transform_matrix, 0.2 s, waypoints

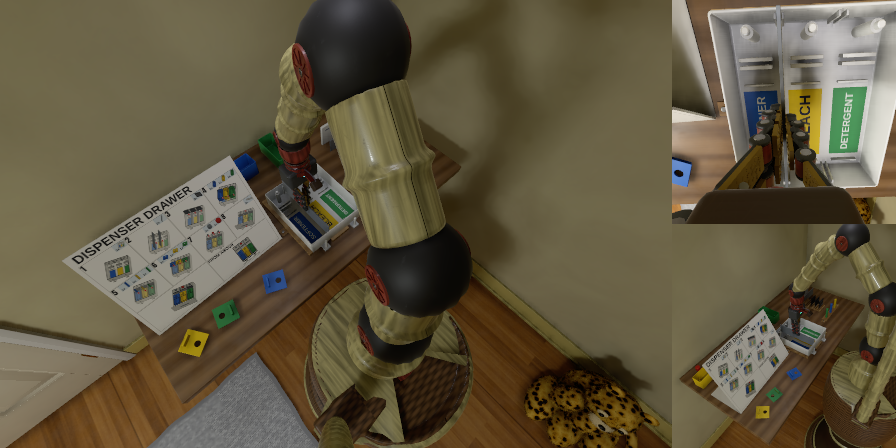R 473 -119 80, -2 0 -100, 0 -100 0, 3. Base. Camera 26 147 857, 36 -32 -87, -66 -75 0
matrix: 1.000 0.002 -0.017 0.473 0.002 -1.000 0.000 -0.119 -0.017 0.000 -1.000 0.080; gripper: 0.003
base: 0.000 0.000 0.000

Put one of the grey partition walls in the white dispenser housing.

matrix: 1.000 0.000 -0.017 0.472 0.000 -1.000 -0.002 -0.119 -0.017 0.002 -1.000 0.065; gripper: 0.000
